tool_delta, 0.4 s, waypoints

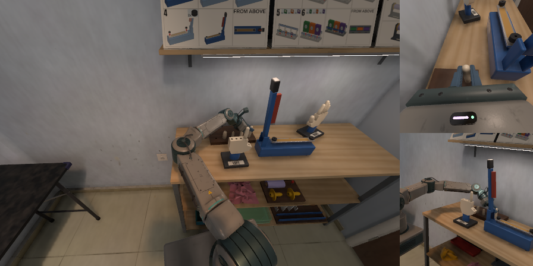R 326 608 738, 81 56 16, 20 0 -98, 17. Base. Camera 705, 0 66 75, 100 0 0

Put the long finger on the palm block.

R550530420504500498484 B500500500
